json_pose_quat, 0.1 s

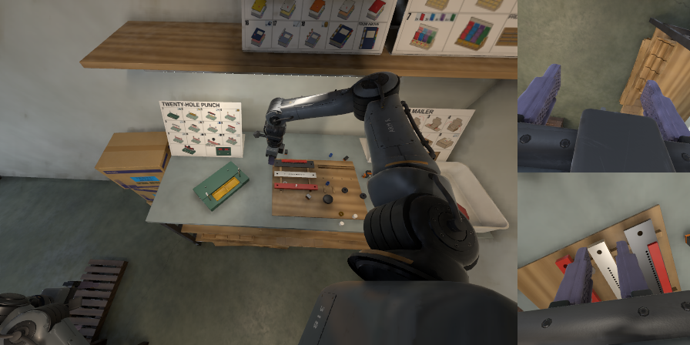R 436 -513 124, 0 0 -100, 30 -96 0, 30. L 604 303 151, 0 0 -100, 58 -82 0, 94. Base. Camera 200 -57 813, 30 -44 -85, -82 -57 0
{"right": {"position": [0.436, -0.513, 0.124], "rotation": [0.001, -0.989, -0.150, -0.002], "gripper": 0.030}, "left": {"position": [0.604, 0.303, 0.151], "rotation": [0.001, -0.953, -0.302, -0.001], "gripper": 0.094}, "base": [0.000, 0.000, 0.000]}

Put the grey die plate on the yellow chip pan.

{"right": {"position": [0.404, -0.568, 0.113], "rotation": [-0.001, -0.979, -0.206, 0.002]}, "left": {"position": [0.603, 0.303, 0.151]}}
